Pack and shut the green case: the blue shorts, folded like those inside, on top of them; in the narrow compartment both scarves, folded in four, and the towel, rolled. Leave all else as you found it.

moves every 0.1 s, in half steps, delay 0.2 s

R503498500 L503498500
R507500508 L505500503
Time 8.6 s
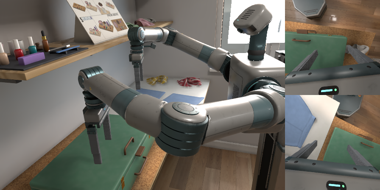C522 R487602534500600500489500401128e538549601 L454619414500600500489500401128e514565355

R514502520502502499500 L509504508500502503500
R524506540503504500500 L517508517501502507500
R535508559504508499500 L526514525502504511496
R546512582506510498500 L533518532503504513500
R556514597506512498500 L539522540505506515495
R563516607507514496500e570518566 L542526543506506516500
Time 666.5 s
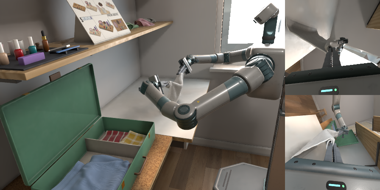C522 R557627649449521416451413508004e677618714 L531627607552521583471413541004e541626479

R484454511476504475500 L484452511490492469500
R482454510476504475500 L485454510490492469500
R482456510478506477500e477478501 L485456510490494469500
R484458509478506477500 L485458510490494469500
R485460510478506477500 L487460509490494469500e487478516
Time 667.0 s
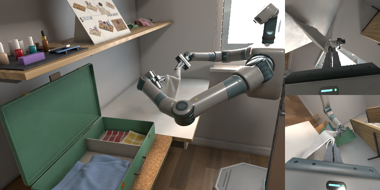C522 R553618651450516415438425522003e673614714 L528618609552516584452424545004e539622482

R488464508479504479500 L488464508489494472500
R490468506482504482500 L490468506491494474500
R491476505484504485500 L491476505493494480500
R494482502488504489500 L495482504494496484500e496502514
R497488503492502494500 L498488501e497506515
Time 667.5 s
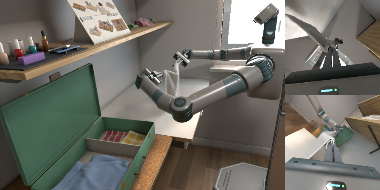C522 R550611653449512415429438534003e670611715 L525611611552512585437438547004e537618484

R500492500
hold
R502498499499500498500
hold
hold
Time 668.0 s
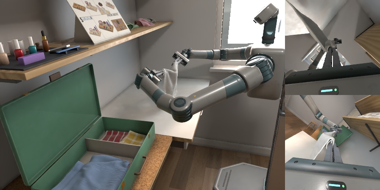C522 R550610653449510415427442537003e669610715 L524610611551511585433443548004e537619485

hold
hold
hold
hold
hold
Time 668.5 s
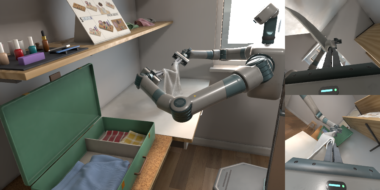C522 R549610653449510415427443537003e669610715 L524610611551511585433443548004e537619485

hold
hold
hold
hold
hold
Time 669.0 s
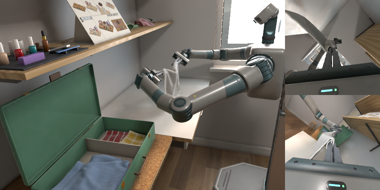C522 R549610653449510415427443537003e669610715 L524610611551511585433443548004e537619485

hold
hold
hold
hold
hold
